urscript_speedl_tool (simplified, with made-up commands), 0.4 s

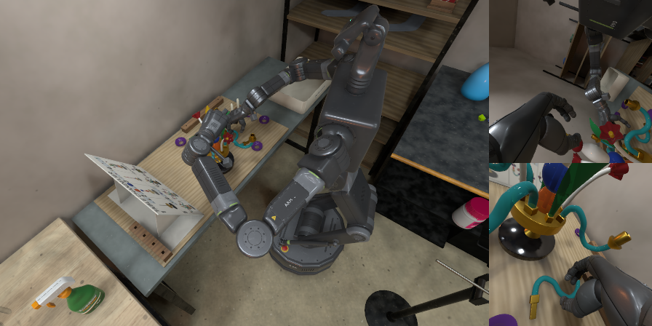R -82 957 905, 0 100 0, -100 0 -1, 29, tips 15 25 125, 24 69 126, 7 69 125, -10 40 66, -21 39 59. L -119 686 688, -10 69 72, -57 55 -61, 29, tips 15 -25 125, 24 -69 126, 7 -69 125, -10 -40 66, -21 -39 60. Base. Camera 1876, -4 80 59, 100 4 0

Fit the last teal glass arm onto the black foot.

right: speedl(in_tool([-0.007, 0.001, 0.019, 0.01, 0.01, 0.00]), a=5)
right: rq_move(178)
right: set_thumb([0.000, 0.000, 0.000])
right: set_index([0.000, 0.000, 0.000])
right: set_middle([0.000, 0.000, 0.000])
right: set_ring([0.000, 0.000, 0.000])
right: set_little([0.000, 0.000, 0.000])
left: speedl(in_tool([0.001, -0.001, 0.000, 0.00, 0.00, 0.00]), a=5)
left: rq_move(177)
left: set_thumb([0.000, 0.000, 0.000])
left: set_index([0.000, 0.000, 0.000])
left: set_middle([0.000, 0.000, 0.000])
left: set_ring([0.000, 0.000, 0.000])
left: set_little([0.000, 0.000, 0.000])
set_base([0.000, 0.000, 0.000])
